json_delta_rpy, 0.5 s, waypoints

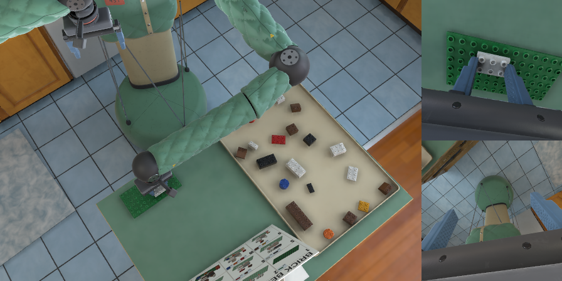R 490 -83 449, 0 0 -100, 0 -100 0, 110. L 764 -36 35, -1 0 -100, 39 -92 0, 41. Camera 1204 79 1335, -40 7 -91, 22 97 -3

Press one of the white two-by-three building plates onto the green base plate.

{"right": {"position": {"x": 0.0, "y": 0.3, "z": 0.0}, "rotation": {"roll": -0.1, "pitch": 0.0, "yaw": 0.0}}, "left": {"position": {"x": -1.5, "y": -0.6, "z": -2.2}, "grip": 0.28}}
